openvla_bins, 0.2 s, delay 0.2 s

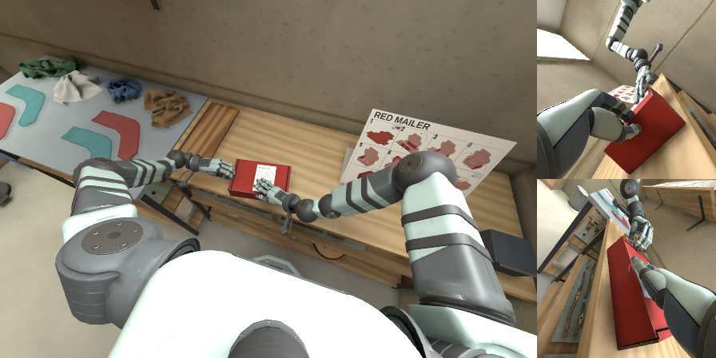R 9 85 748, -17 30 94, -69 -72 10, 25, tips 47 87 62, 22 121 81, -1 129 85, -17 121 82. L -151 -10 760, 68 41 60, -72 22 66, 12, tips 13 -27 105, 17 -51 105, 4 -52 106, -10 -52 102. Base. Head 18 62. Camera 1513, 0 -47 -89

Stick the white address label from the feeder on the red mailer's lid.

128 129 128 128 128 128 31 128 128 128 128 128 128 129 128 129 128 128 128 128 128 128 128 128 128 0 128 128 128 128 128 128 128 128 128 128 128 128 128 128 128 128 128
